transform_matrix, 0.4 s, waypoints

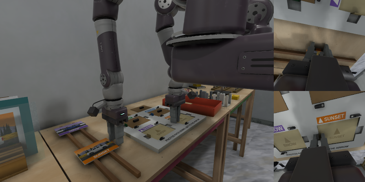R 281 -86 28, -1 -1 -100, -1 -100 1, 15. L 348 202 22, -1 0 -100, -100 1 1, 34. Base. Camera -60 475 300, 71 -67 -20, -69 -72 -3
right matrix: 1.000 -0.007 -0.008 0.281 -0.007 -1.000 -0.006 -0.086 -0.008 0.006 -1.000 0.028; gripper: 0.015
left matrix: -0.005 -1.000 -0.011 0.348 -1.000 0.005 0.000 0.202 0.000 0.011 -1.000 0.022; gripper: 0.034
base: 0.000 0.000 0.000

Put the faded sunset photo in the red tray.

right matrix: 1.000 -0.007 -0.007 0.281 -0.007 -1.000 -0.005 -0.086 -0.007 0.005 -1.000 0.029
left matrix: -0.005 -1.000 -0.009 0.348 -1.000 0.005 0.001 0.206 0.000 0.009 -1.000 0.022
